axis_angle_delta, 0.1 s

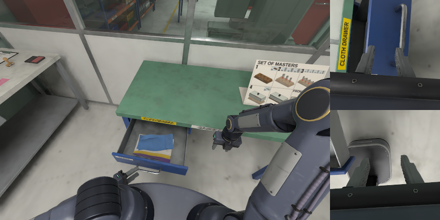R 396 -212 918, 1 0 -100, 0 -100 0, 54. L 244 209 782, 75 -57 -35, -42 0 -91, 36. Base. Head 10 50. Camera 47 14 1586, 63 11 -77, 17 -98 0

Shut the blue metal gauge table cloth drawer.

right position: 0.0 0.0 0.0
left position: 0.0 -1.7 -2.3; rotation: -0.31 0.65 -0.70 0.3
base: 0.0 0.0 0.0
